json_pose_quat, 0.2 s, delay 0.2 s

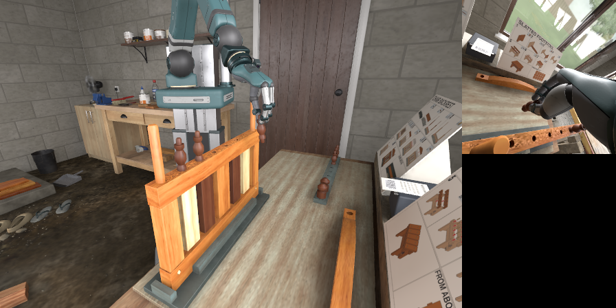R 473 391 1087, 8 9 -99, 75 65 12, 9, tips 15 34 124, 21 56 124, 4 60 125. Base. Camera 1042 437 1199, -92 -21 -34, -21 98 -2
{"arm": {"position": [0.473, 0.391, 1.087], "rotation": [0.017, 0.417, 0.907, 0.059], "gripper": 0.009, "thumb": [0.015, 0.034, 0.124], "index": [0.021, 0.056, 0.124], "middle": [0.004, 0.060, 0.125]}, "base": [0.000, 0.000, 0.000]}

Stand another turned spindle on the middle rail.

{"arm": {"position": [0.565, 0.312, 1.119], "rotation": [0.004, 0.501, 0.865, 0.013], "gripper": 0.000, "thumb": [0.016, 0.044, 0.121], "index": [0.021, 0.051, 0.123], "middle": [0.004, 0.054, 0.123]}}
